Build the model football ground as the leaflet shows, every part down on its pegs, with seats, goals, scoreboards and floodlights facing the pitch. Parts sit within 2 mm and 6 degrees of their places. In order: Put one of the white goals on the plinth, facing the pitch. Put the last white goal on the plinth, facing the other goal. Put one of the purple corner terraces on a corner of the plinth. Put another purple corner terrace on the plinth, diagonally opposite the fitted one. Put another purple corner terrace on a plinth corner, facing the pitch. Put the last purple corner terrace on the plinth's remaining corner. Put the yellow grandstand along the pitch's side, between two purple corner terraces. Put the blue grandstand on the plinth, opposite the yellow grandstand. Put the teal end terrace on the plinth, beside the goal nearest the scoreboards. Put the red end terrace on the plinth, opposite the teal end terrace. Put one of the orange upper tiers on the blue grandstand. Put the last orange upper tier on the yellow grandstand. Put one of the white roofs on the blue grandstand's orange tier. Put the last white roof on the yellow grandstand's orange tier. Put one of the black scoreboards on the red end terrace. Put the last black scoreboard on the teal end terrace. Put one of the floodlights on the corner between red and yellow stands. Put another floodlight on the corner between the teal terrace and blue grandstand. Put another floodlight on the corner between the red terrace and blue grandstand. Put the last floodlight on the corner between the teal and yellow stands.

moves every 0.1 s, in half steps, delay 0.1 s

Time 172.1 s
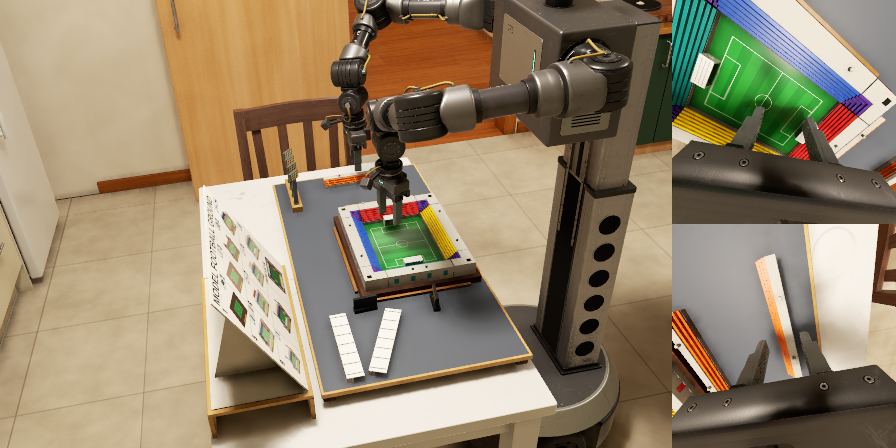C534 R501749700500600500480500598044e520643746 L521741612501600501442500581054e537645559

L456504369500454500500
L459504370500454500500
L460504372498454501500
L457508371498454501500e529498435
L457512371500454500500
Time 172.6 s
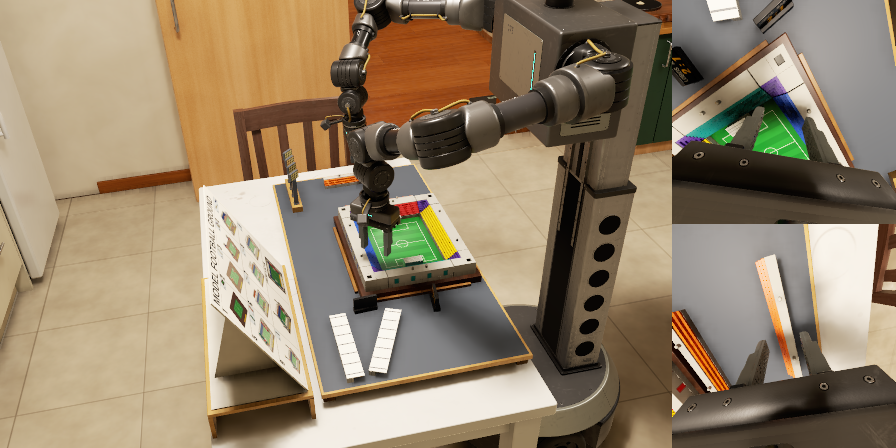C534 R501749700500600500480500598044e520643745 L511742579500600501414500552054e544645535

L457516371500454500500
L460522372500454500500
L459526376498454501500
L459526376498456501500
L460526383498458501500
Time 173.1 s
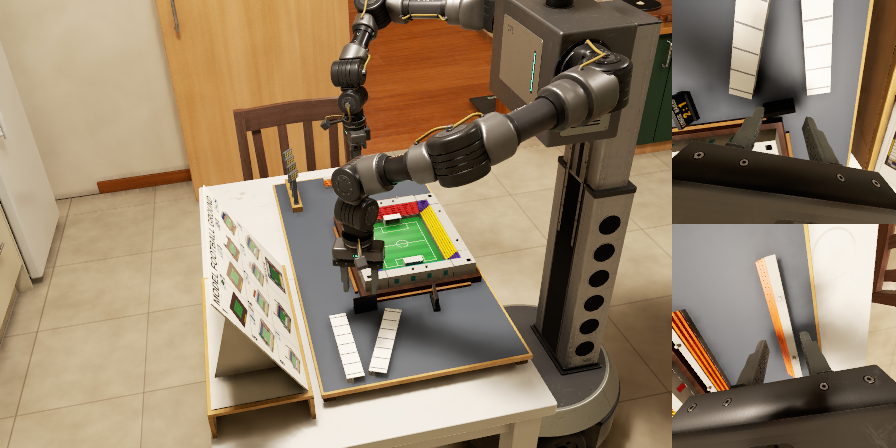C534 R501749700500600500480500598044e520643745 L501747546500600501401500513054e550649525

L465524398498464501500
L472522416500470500500
L479516439500478500500
L486510463498486501500
L491502482498492501500
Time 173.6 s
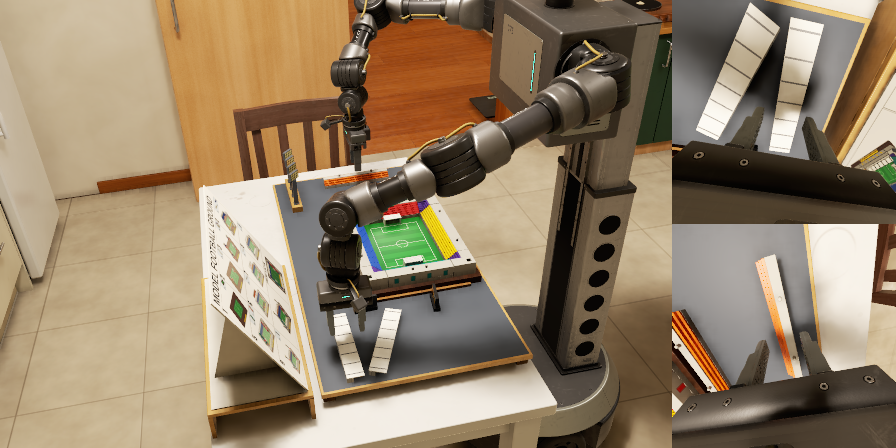C534 R501749700500600500480500598044e520643745 L493753522501600501401501484054e548657531

hold
L499500498
hold
hold
hold
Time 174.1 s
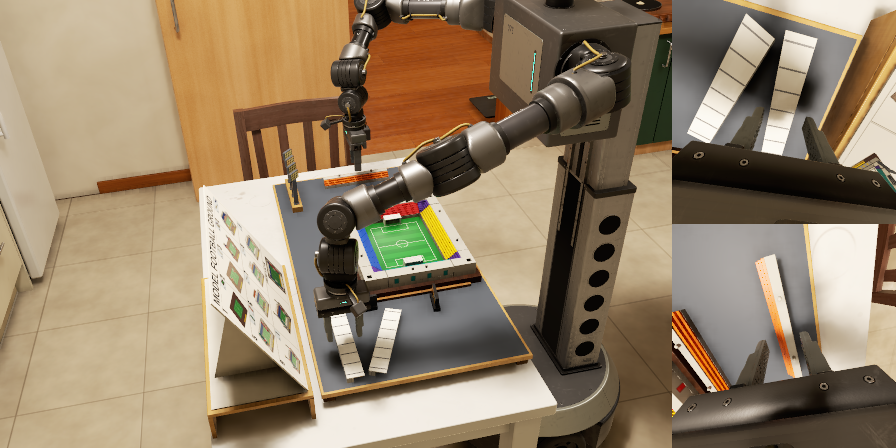C534 R501749700500600500480500598044e520643745 L492753519500600501402501480054e547658534

hold
R501500502
hold
hold
hold
hold
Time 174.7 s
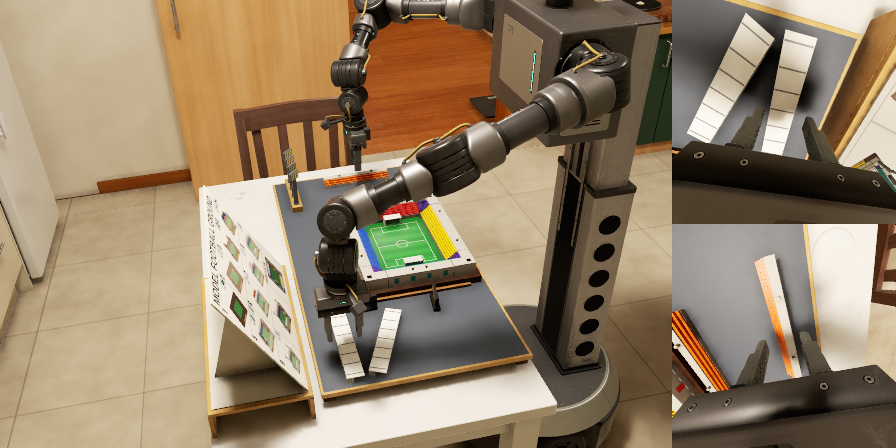C534 R501749700500600500480500598044e520643746 L492753519500600500402500480054e547658534

hold
hold
hold
hold
hold
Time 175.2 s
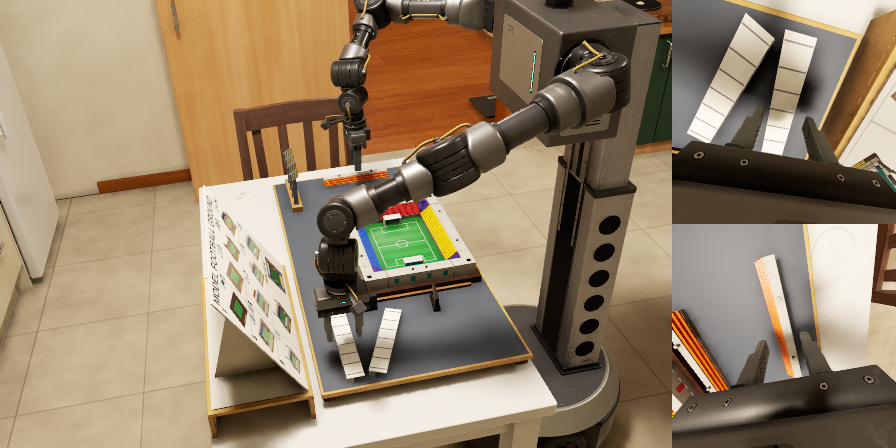C534 R501749700500600500480500598044e520643746 L492753519500600500402500480054e547658534

R500506500
R499516498
R499530498
R497538499
R499544498
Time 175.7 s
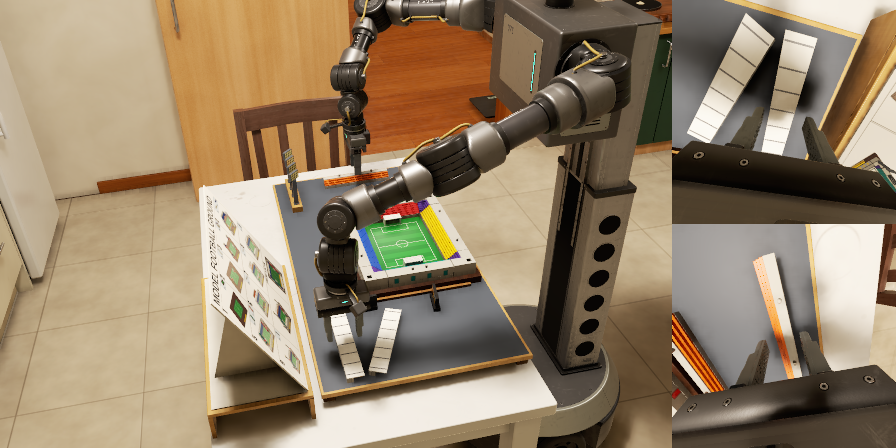C534 R501753700500600500480500598044e519645745 L492753519500600500402500480054e547658534

R499542498
R500534500
R501524502
R500512500
hold
